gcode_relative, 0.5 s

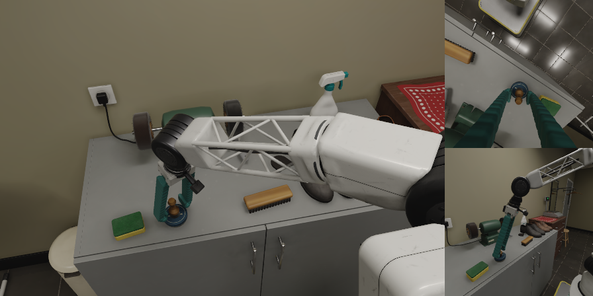R 590 480 67, 29 15 -95, -46 89 0, 58. Camera -68 399 970, 69 -9 -71, -17 -98 -4

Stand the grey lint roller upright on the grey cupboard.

G91 G1 X56.8 Y26.1 Z19.8
